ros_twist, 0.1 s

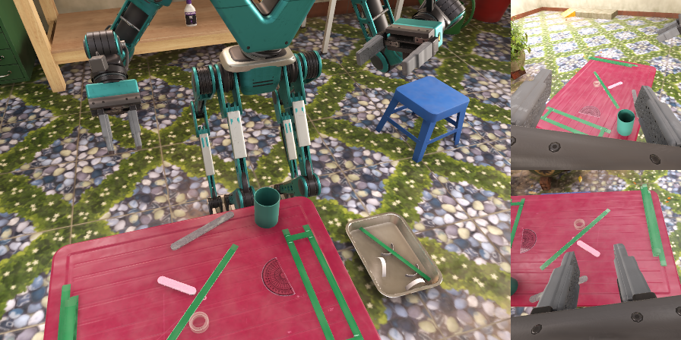R 391 -379 779, 81 4 -59, 11 -99 9, 40. L 418 136 899, 44 -88 -19, -89 -40 -24, 94. Camera 1008 -285 1275, -68 19 -70, 27 96 0

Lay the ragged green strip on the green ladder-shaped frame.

right_twist: {linear: {x: 0.093, y: 0.084, z: -0.105}, angular: {x: 0.10, y: 0.45, z: -0.63}}
right_gripper: {position: 0.040}
left_twist: {linear: {x: 0.000, y: 0.000, z: 0.000}, angular: {x: 0.00, y: 0.00, z: 0.00}}
left_gripper: {position: 0.094}
